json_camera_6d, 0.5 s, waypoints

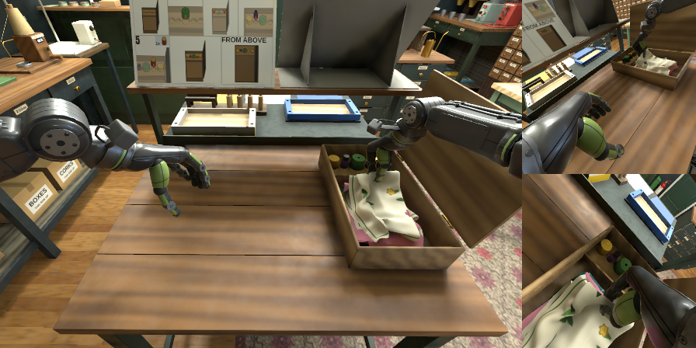R 327 5 696, 3 91 42, -17 -40 90, 0, tips 15 31 123, 21 46 124, 8 46 125, -13 47 122, -28 49 109. L -137 42 467, 32 82 48, -47 58 -67, 66, tips 15 -6 125, 21 -87 125, 4 -87 126, -12 -88 121, -27 -90 109. Base. Head 0 40. Camera 541, 1 -76 -65
{"right": {"position": [0.327, 0.005, 0.696], "rotation": [-0.985, 0.102, -0.142, -0.171, -0.404, 0.898], "gripper": 0.000, "thumb": [0.015, 0.031, 0.123], "index": [0.021, 0.046, 0.124], "middle": [0.008, 0.046, 0.125], "ring": [-0.013, 0.047, 0.122], "little": [-0.028, 0.049, 0.109]}, "left": {"position": [-0.137, 0.042, 0.467], "rotation": [0.822, 0.008, -0.569, -0.468, 0.578, -0.669], "gripper": 0.066, "thumb": [0.015, -0.006, 0.125], "index": [0.021, -0.087, 0.125], "middle": [0.004, -0.087, 0.126], "ring": [-0.012, -0.088, 0.121], "little": [-0.027, -0.090, 0.109]}, "base": [0.000, 0.000, 0.000], "head": [-0.001, 0.699]}

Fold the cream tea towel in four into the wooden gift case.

{"right": {"position": [0.327, 0.008, 0.708], "rotation": [-0.985, 0.107, -0.138, -0.167, -0.348, 0.923], "gripper": 0.000, "thumb": [0.018, 0.058, 0.113], "index": [0.019, 0.032, 0.117], "middle": [0.005, 0.038, 0.121], "ring": [-0.013, 0.047, 0.122], "little": [-0.028, 0.049, 0.109]}, "left": {"position": [-0.137, 0.042, 0.467], "rotation": [0.822, 0.008, -0.569, -0.468, 0.577, -0.669], "gripper": 0.066, "thumb": [0.015, -0.006, 0.124], "index": [0.021, -0.087, 0.126], "middle": [0.004, -0.087, 0.126], "ring": [-0.012, -0.088, 0.121], "little": [-0.027, -0.089, 0.109]}, "base": [0.000, 0.000, 0.000], "head": [-0.001, 0.700]}
